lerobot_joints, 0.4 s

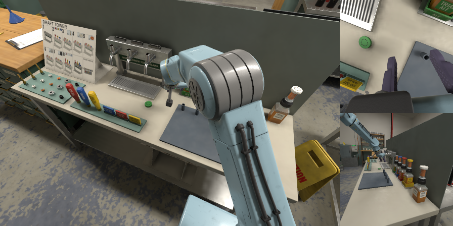R joints -52 39 -11 88 -5 31 2, 532 452 961, 38 25 -89, 55 -84 0, 51. Torso joints 489. Base. Camera 10 216 1472, 59 26 -77, 41 -91 0
{"j1.pos": -52.4, "j2.pos": 39.1, "j3.pos": -11.0, "j4.pos": 87.7, "j5.pos": -5.4, "j6.pos": 31.3, "j7.pos": 2.3, "grip.pos": 71, "t1.pos": 488.6, "forward.pos": 0.0, "left.pos": 0.0, "turn_left.pos": 0.0}

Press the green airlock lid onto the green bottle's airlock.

{"j1.pos": -55.4, "j2.pos": 45.1, "j3.pos": -6.6, "j4.pos": 87.3, "j5.pos": -4.1, "j6.pos": 21.3, "j7.pos": 2.6, "grip.pos": 71, "t1.pos": 488.6, "forward.pos": 0.0, "left.pos": 0.0, "turn_left.pos": 0.0}
